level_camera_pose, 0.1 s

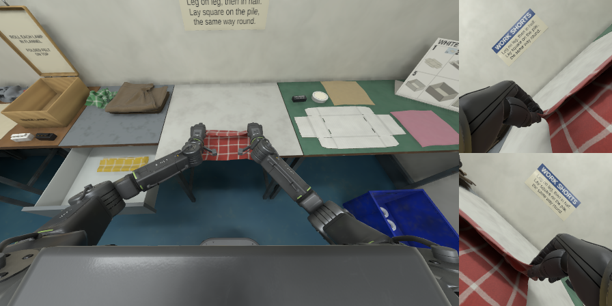R 94 559 497, -5 81 58, -7 -58 81, 0, tips 10 34 106, 14 43 106, 2 42 107, -10 38 103, -23 40 92. L -123 560 491, 0 81 58, -1 58 -81, 0, tips 8 -39 104, 16 -44 106, 3 -54 104, -11 -42 103, -23 -44 92. Base. Head 0 56. Camera 1388, 0 83 56, 100 0 0
R524640374495581558493442581000t500500500i500500500m500500500r500500500l500500500 L469640373500581558499558419000t500500500i500500500m500500500r500500500l500500500 B500500500 E500500

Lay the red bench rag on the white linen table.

R524644369494573568493432573000t504521492i502487495m502493496 L469644367500573569498569427000t506485494i500513495m500499500 E499500
